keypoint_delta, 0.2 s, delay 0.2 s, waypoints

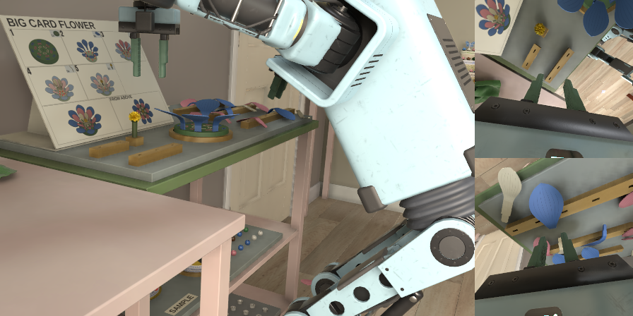R 128 195 1589, -29 93 21, -60 0 -80, 28. L -170 94 1031, 1 100 0, 100 -1 -10, 40. Base. Camera 1085, 1 25 97, 100 -5 0

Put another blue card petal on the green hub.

R494519506501501499500501499 L500500500 B500500500
